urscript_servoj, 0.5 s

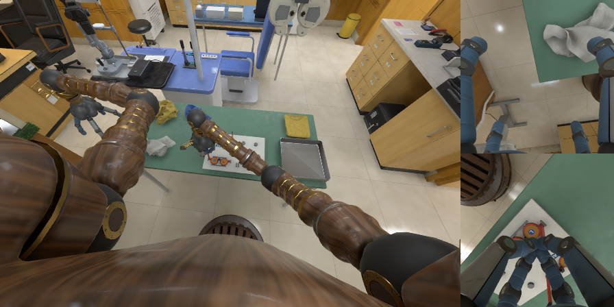R joints -16 35 -46 84 26 -108 64, 532 228 156, 0 0 -100, 100 1 0, 0, tips 0 -9 178, 10 1 179, -1 9 179, -11 0 178. L joints 15 69 80 72 -67 -93 41, 551 804 262, 0 0 -100, 59 -81 0, 195, tips 0 110 179, 110 0 179, 0 -110 179, -110 0 179. Torso joints 519. Camera 103 15 946, 48 7 -87, 15 -99 0
servoj([-0.2821, 0.6121, -0.8052, 1.4699, 0.4475, -1.8862, 1.1246]) # right
rq_move(255) # right
set_thumb([0.000, -0.009, 0.178]) # right
set_index([0.010, 0.001, 0.179]) # right
set_middle([-0.001, 0.009, 0.179]) # right
set_ring([-0.011, 0.000, 0.178]) # right
servoj([0.2702, 1.2039, 1.3887, 1.2647, -1.1613, -1.6223, 0.7087]) # left
rq_move(0) # left
set_thumb([0.000, 0.110, 0.179]) # left
set_index([0.110, 0.000, 0.179]) # left
set_middle([0.000, -0.110, 0.179]) # left
set_ring([-0.110, 0.000, 0.179]) # left
set_torso([0.519])

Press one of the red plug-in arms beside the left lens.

servoj([-0.2863, 0.6037, -0.8047, 1.4253, 0.4424, -1.8428, 1.1082]) # right
set_thumb([0.000, -0.003, 0.176]) # right
set_index([0.000, 0.000, 0.175]) # right
set_middle([0.000, 0.000, 0.175]) # right
set_ring([-0.001, 0.000, 0.175]) # right
servoj([0.2746, 1.2048, 1.3873, 1.2503, -1.1635, -1.6193, 0.7180]) # left
set_torso([0.518])
